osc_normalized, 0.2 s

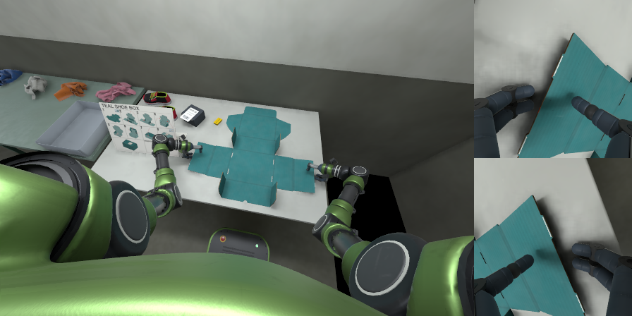R 561 -351 797, 23 32 -92, -32 -87 -38, 53, tips 0 -36 132, 12 34 134, -12 35 134. L 566 358 799, 22 -31 -92, 31 -87 37, 52, tips 0 35 133, 12 -34 134, -12 -34 134. Base. Camera 100 12 1648, 49 9 -87, 18 -98 0

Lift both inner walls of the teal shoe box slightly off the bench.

[-0.004, 0.060, 0.001, -0.001, 0.002, -0.014, 0.16, 0.000, 0.000, 0.000, 0.000, 0.000, 0.000, 0.000, 0.000, 0.000, 0.004, -0.053, 0.014, 0.000, 0.000, 0.000, 0.18, 0.000, 0.000, 0.000, 0.000, 0.000, 0.000, 0.000, 0.000, 0.000, 0.000, 0.000, 0.000]
